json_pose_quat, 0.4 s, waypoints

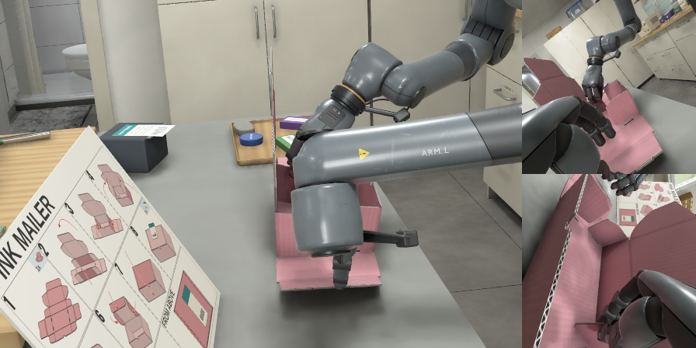R 474 -93 841, 42 -29 -86, 58 81 1, 0, tips 17 41 123, 24 54 125, 6 54 123, -12 40 116. L 467 251 846, -4 -40 -92, 7 91 -40, 45, tips 17 -16 124, 26 -77 124, 6 -78 125, -15 -78 121. Base. Camera 586 1177 1321, -2 -94 -35, -100 5 -7
{"right": {"position": [0.474, -0.093, 0.841], "rotation": [0.255, 0.295, 0.918, -0.075], "gripper": 0.000, "thumb": [0.017, 0.041, 0.123], "index": [0.024, 0.054, 0.125], "middle": [0.006, 0.054, 0.123], "ring": [-0.012, 0.040, 0.116]}, "left": {"position": [0.467, 0.251, 0.846], "rotation": [0.014, -0.038, -0.978, 0.204], "gripper": 0.045, "thumb": [0.017, -0.016, 0.124], "index": [0.026, -0.077, 0.124], "middle": [0.006, -0.078, 0.125], "ring": [-0.015, -0.078, 0.121]}, "base": [0.000, 0.000, 0.000]}

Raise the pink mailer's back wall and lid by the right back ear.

{"right": {"position": [0.473, -0.094, 0.830], "rotation": [0.242, 0.295, 0.921, -0.078], "thumb": [0.023, 0.071, 0.107], "index": [0.023, 0.035, 0.116], "middle": [0.006, 0.046, 0.120], "ring": [-0.012, 0.047, 0.120]}, "left": {"position": [0.468, 0.251, 0.837], "rotation": [0.015, -0.038, -0.978, 0.204], "gripper": 0.046, "thumb": [0.016, -0.016, 0.123], "index": [0.027, -0.077, 0.125], "middle": [0.006, -0.078, 0.124]}}
